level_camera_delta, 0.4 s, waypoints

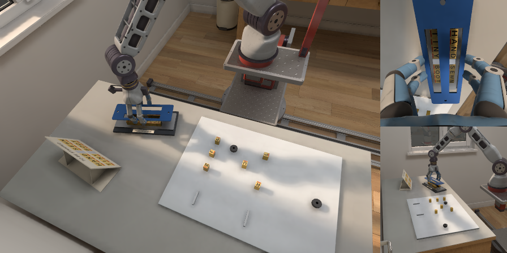R -249 683 563, 1 100 -1, 11 1 99, 74, tips 18 -43 147, 18 47 147, -18 47 147, -18 -43 146. Camera 758, -7 82 57, 100 8 0

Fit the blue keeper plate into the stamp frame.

R500522501501501501485t500511499i500479498m500478498r500525496
